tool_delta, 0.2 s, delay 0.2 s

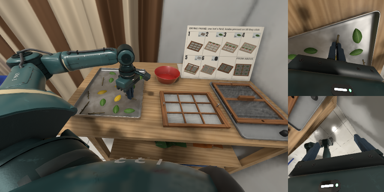R 511 279 58, 0 100 0, 85 0 -53, 110. L -68 377 390, 0 100 -1, -53 -1 -85, 5. Base. Head 32 44. Camera 409, 0 70 72, 100 0 0

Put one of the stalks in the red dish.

R500500500 L521435459500500500496 B500500500 E499500
